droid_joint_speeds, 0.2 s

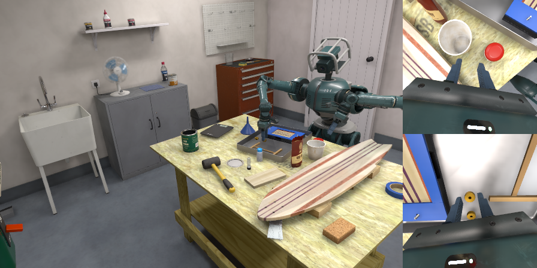R joints 110 16 -123 75 -62 71 -64, 539 -95 34, 0 0 -100, 92 39 -1, 35. L joints 139 78 -123 129 -81 71 -10, 399 268 141, 38 -24 -90, -82 -53 -20, 37. Torso joints 262. Base. Camera 1762 1051 794, -49 -77 -39, -82 57 -8

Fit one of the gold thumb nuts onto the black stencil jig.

[-0.08, -0.01, -0.03, 0.01, -0.05, -0.08, 0.02, 0.68, 0.00, 0.00, 0.00, 0.00, 0.00, 0.00, 0.00, 0.66, 0.000, 0.000, 0.000, 0.00]
